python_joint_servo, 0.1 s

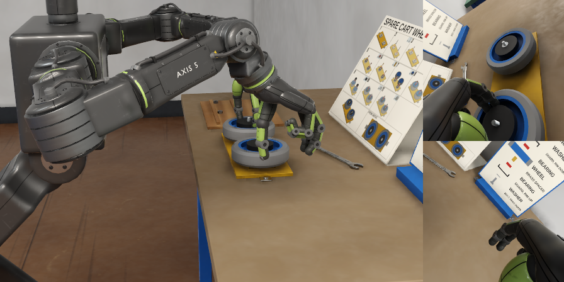R joints 102 87 -83 117 89 -71 16, 423 -363 132, 0 0 -100, 96 27 0, 65, tips 15 7 124, 24 87 125, 7 87 125, -10 40 66, -21 39 59. L joints 90 53 -87 119 87 -56 7, 425 102 52, 0 0 -100, -50 87 0, 52, tips 15 -14 124, 24 -81 126, 6 -80 125, -10 -40 63, -21 -39 57. Torso joints 332. Base. Camera 200 -1458 508, 8 95 -31, 100 -9 -2
right.servo_j([1.780, 1.512, -1.450, 2.039, 1.560, -1.239, 0.282])
right.gripper.move(0.065)
right.move_thumb(0.015, 0.007, 0.124)
right.move_index(0.024, 0.087, 0.125)
right.move_middle(0.007, 0.087, 0.125)
right.move_ring(-0.010, 0.040, 0.066)
right.move_little(-0.021, 0.039, 0.059)
left.servo_j([1.566, 0.924, -1.513, 2.071, 1.526, -0.976, 0.122])
left.gripper.move(0.052)
left.move_thumb(0.015, -0.014, 0.124)
left.move_index(0.024, -0.081, 0.126)
left.move_middle(0.006, -0.080, 0.125)
left.move_ring(-0.010, -0.040, 0.063)
left.move_little(-0.021, -0.039, 0.057)
torso.move(0.332)
base.move(0.000, 0.000, 0.000)

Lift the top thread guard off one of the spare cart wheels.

left.servo_j([1.576, 0.923, -1.504, 2.070, 1.540, -0.987, 0.120])
left.gripper.move(0.037)
left.move_thumb(0.015, -0.025, 0.123)
left.move_index(0.023, -0.074, 0.125)
left.move_middle(0.006, -0.074, 0.124)
left.move_ring(-0.010, -0.040, 0.061)
left.move_little(-0.020, -0.040, 0.055)
